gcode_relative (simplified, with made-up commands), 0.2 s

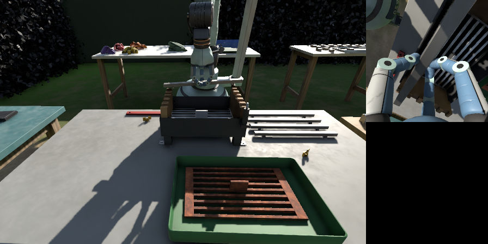R 247 -77 199, -16 7 -98, 98 -14 -17, 12, tips 0 -21 146, 7 9 142, -4 9 142. Base. Camera 996 -228 451, -86 8 -50, 10 99 -2

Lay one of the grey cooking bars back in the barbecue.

G91 G1 X2.6 Y0.0 Z-4.4 A0.0 B-0.1 C-0.5 S0.0
